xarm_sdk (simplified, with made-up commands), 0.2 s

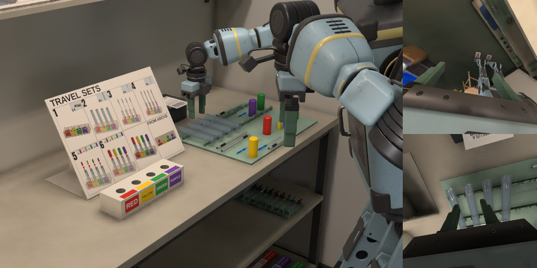R 510 -490 89, -1 0 -100, -55 -83 1, 47. L 280 324 381, 0 0 -100, 0 -100 0, 110. Base. Camera 385 1348 807, 5 -92 -40, -100 -6 1
right.set_servo_cartesian([510.3, -490.3, 89.3, 179.4, 0.5, -33.4])
right.set_gripper_position(364)
left.set_servo_cartesian([279.9, 324.0, 381.1, -179.9, 0.0, 0.0])
left.set_gripper_position(850)
base.move(0.0, 0.0, 0.0)

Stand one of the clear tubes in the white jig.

right.set_servo_cartesian([518.2, -496.8, 78.8, 179.4, 0.4, -33.4])
right.set_gripper_position(287)
